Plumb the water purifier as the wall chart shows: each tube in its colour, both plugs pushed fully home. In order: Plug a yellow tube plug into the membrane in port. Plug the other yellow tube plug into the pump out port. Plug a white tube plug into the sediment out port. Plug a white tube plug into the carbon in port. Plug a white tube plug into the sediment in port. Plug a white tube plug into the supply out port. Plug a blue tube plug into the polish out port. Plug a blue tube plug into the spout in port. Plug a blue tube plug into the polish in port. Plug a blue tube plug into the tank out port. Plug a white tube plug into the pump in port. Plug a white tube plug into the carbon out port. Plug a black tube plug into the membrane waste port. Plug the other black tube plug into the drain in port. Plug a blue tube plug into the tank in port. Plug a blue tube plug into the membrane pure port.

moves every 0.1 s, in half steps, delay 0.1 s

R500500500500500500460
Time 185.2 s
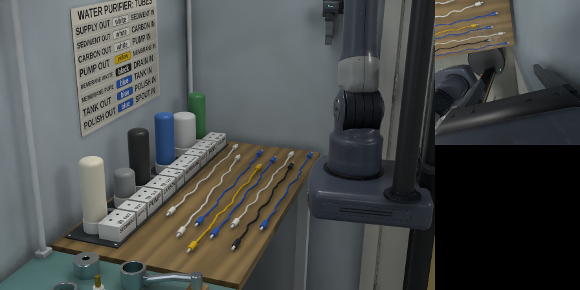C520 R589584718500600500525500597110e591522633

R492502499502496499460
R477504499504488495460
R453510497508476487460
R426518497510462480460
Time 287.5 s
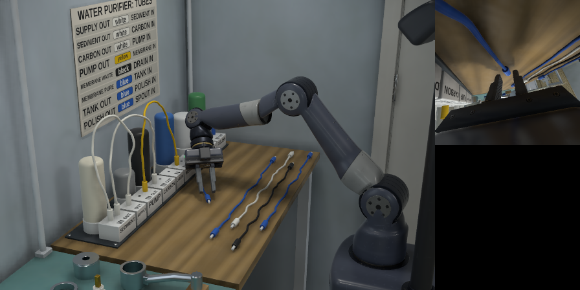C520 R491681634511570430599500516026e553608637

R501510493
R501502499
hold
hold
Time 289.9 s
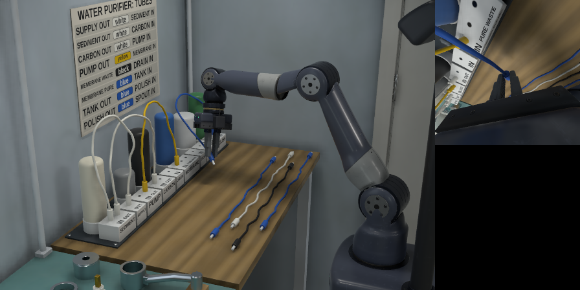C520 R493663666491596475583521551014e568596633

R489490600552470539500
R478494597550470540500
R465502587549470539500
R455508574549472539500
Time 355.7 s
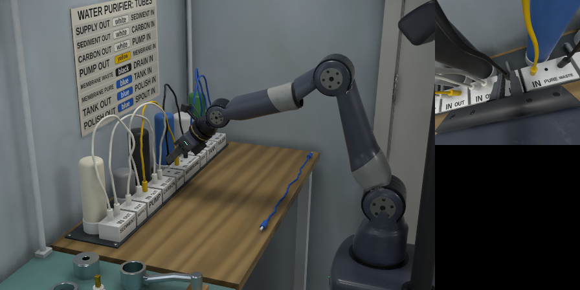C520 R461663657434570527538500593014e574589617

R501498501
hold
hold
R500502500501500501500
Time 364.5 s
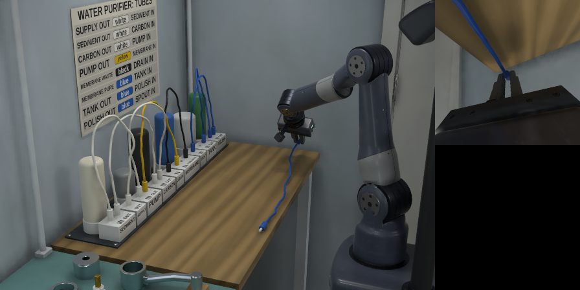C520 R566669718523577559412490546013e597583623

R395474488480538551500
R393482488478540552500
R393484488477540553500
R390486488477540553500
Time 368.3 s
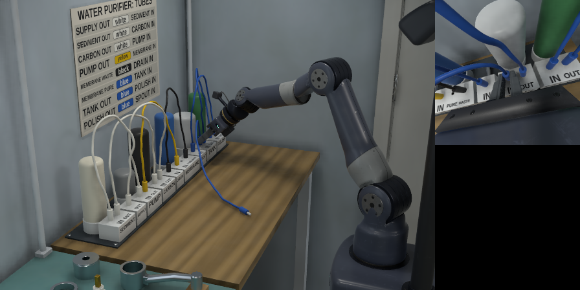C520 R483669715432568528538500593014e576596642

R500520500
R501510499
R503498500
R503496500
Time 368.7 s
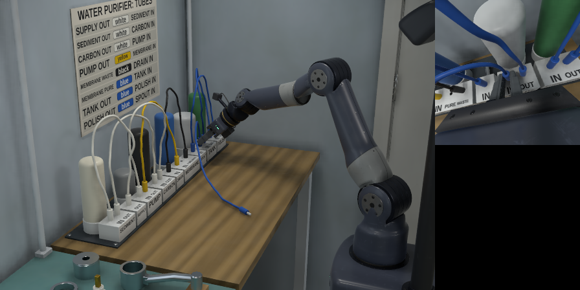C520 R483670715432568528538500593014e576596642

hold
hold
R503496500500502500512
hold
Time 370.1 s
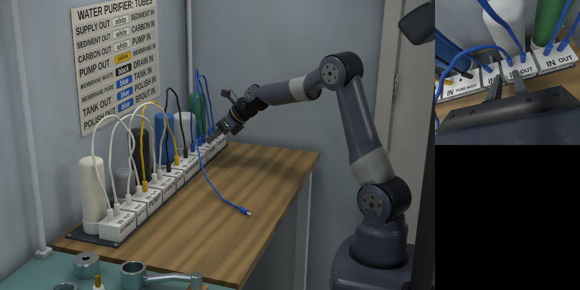C520 R492665707435571527539501592025e584589634

R540498377469514463500
R530504376462518456500
R523510374461518454500
R520512374461518454500
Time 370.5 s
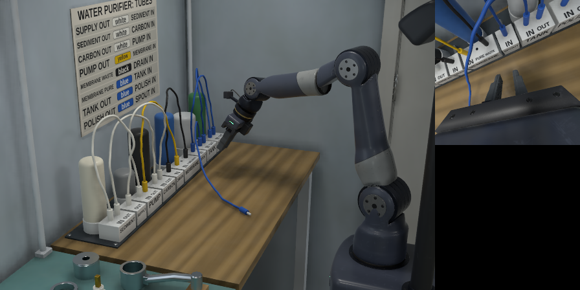C520 R502664681457589516549508587025e590584621

R517512374461518451500
R515512373461518451500
R516516370459520453500
R515518373459520453500
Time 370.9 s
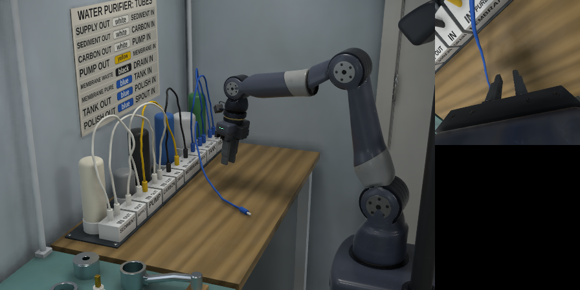C520 R506666654491599493564511576025e583585619

R515522381459518453500
R515524396459518456500
R512526418464516460500
R511524439468514464500
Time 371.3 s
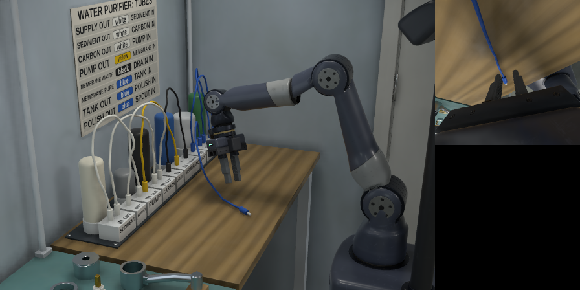C520 R509671629521591464577507563025e572590620

R507520462478510474500
R504514479486506483500
R504508490492504491500
hold
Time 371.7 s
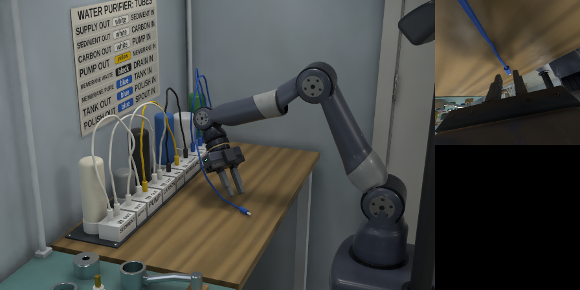C520 R511675619535578448583500556025e563595622

R503500500500500500500
R501500499
hold
hold
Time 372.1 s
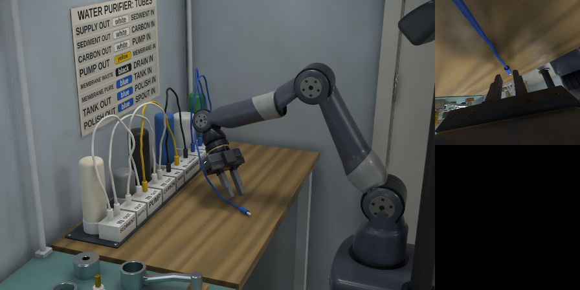C520 R511676618536576446583500556025e563596623

hold
R513510485500498500500
R522520468
R523528466501498501500
R517530475
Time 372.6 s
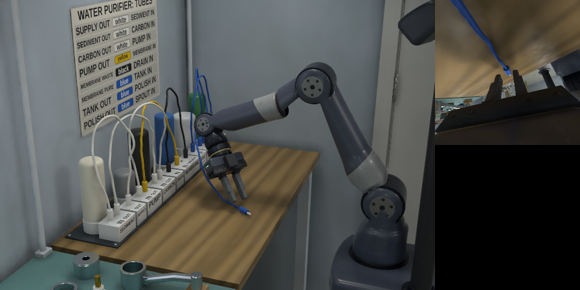C520 R513678615536576447583500556025e564595621

R511524486500498500500
R506512494
R501504499
hold
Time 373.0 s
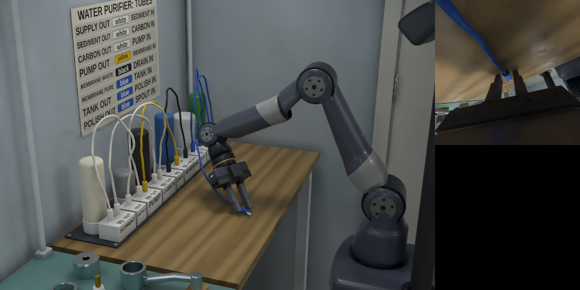C520 R516684611537577447582500557025e564594620

R501498501500500500475
hold
hold
hold
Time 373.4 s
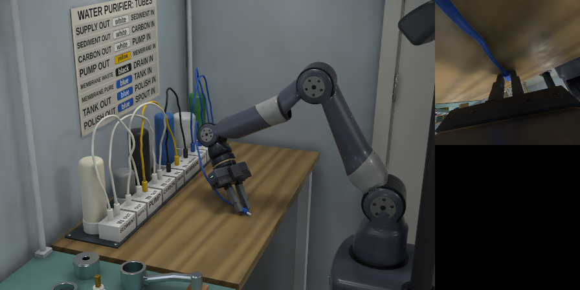C520 R516684611537577447582500557015e564595620

hold
hold
R500484503
R497466508
R488444528503500506500
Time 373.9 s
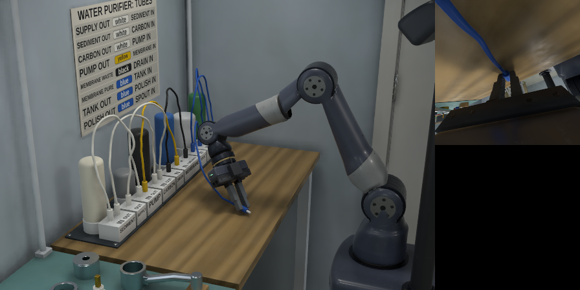C520 R515681612537577448582500557014e564594620

R478430552508496511500
R465432579521490524500
R455448597531486537500
R451464607538484547500
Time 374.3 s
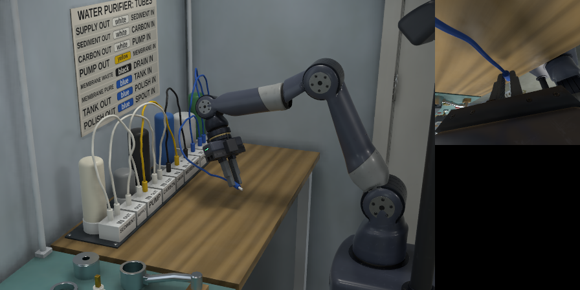C520 R509668625528586458579505561014e568592621

R449472614543482553500
R446478614545480554500
R444482614546480556500
R435486611546480556500
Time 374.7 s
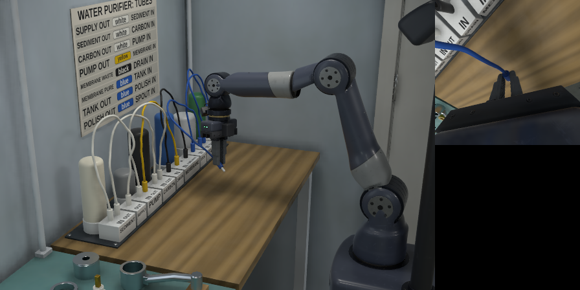C520 R497662649495599488566512574014e575589621

R428490607546482556500
R423500598546482556500
R423506581546480556500
R434510559543482550500
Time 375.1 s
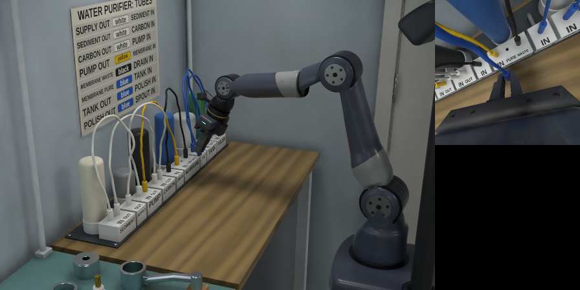C520 R481661671455588516549509587014e579587622

R449510539536486543500
R466508522525490531500
R480506514515494519500
R490504507507498510500
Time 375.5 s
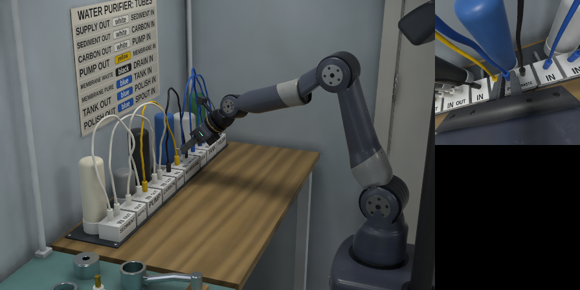C520 R470663679431567528539501592014e578588623

hold
R500502500
hold
hold
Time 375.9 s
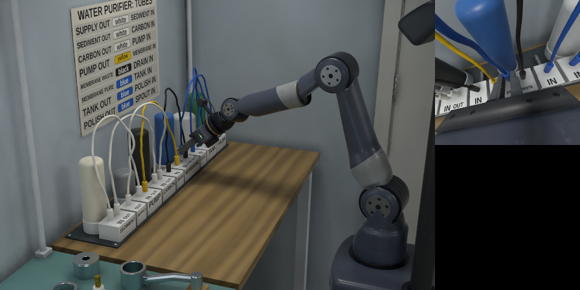C520 R469664680429564529538500592014e577589624

hold
hold
R500502500
R500508500501500501500
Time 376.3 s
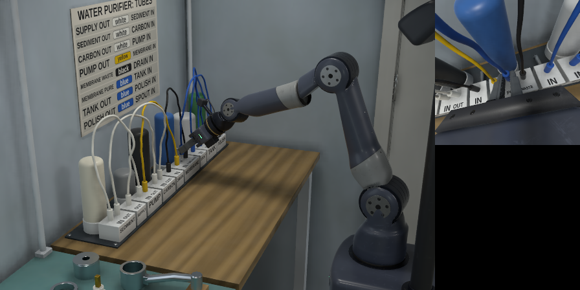C520 R469664680429564529538500592014e577589624

R500510500
R500508500
R500506500
R503506500
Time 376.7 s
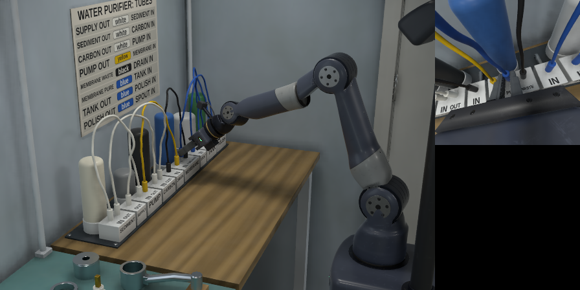C520 R469666680429564529538500592014e576589624

R503508500
R503510500
hold
hold
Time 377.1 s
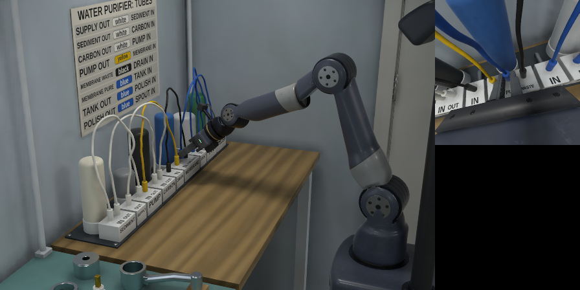C520 R469667680428563530538500592014e576589625

hold
R500514500
R500524500
R500528500
R499530501
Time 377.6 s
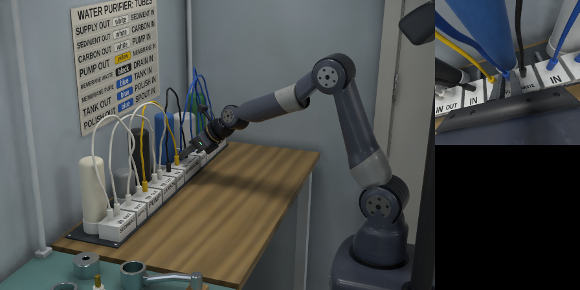C520 R469668680428563530538500592014e575590625

R499528501497500497500
hold
R500510500
R501498499
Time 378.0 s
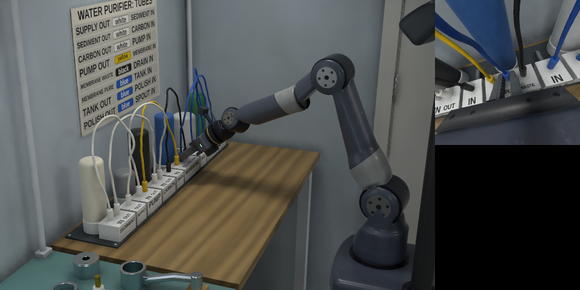C520 R469670680427562530538500592014e575590625

R501496499
hold
hold
R503496500500500500512
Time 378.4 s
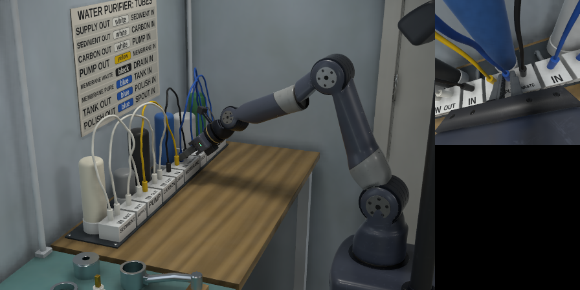C520 R469670680429563529538500592014e575590625

hold
hold
hold
hold
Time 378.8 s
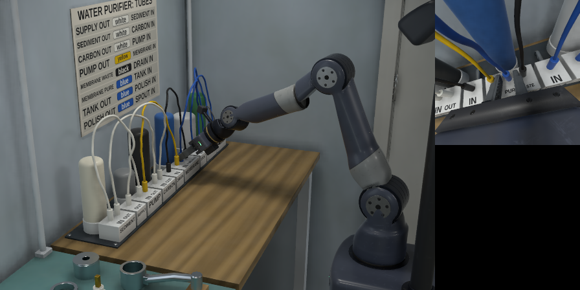C520 R469669680429564529538500592026e575590625

hold
R510494496
R521486490
R541474482
R558466477500500500534
R570460471
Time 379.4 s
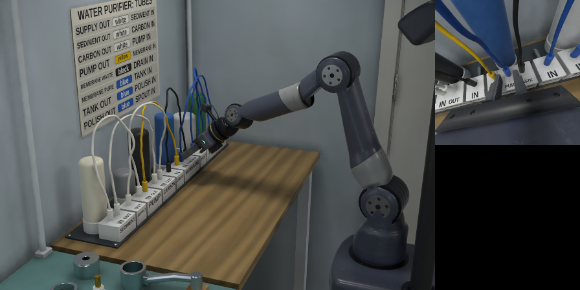C520 R473667678429564529538500592026e580587623

R571458470
R571458470
R564464474
R554470478
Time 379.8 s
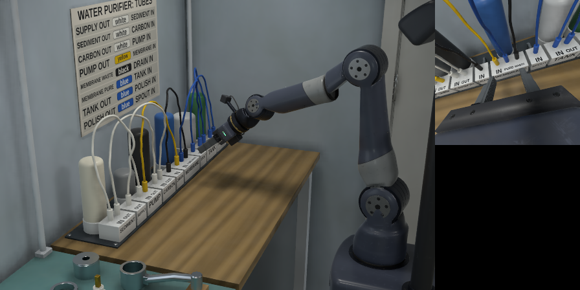C520 R489658671428563529538500592059e595582614

R540478483
R527484490
R517490495
R509496497
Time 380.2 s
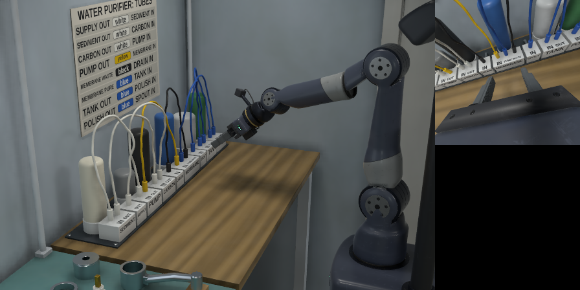C520 R498652667429563529538500592060e605580608

hold
R500500500
hold
hold
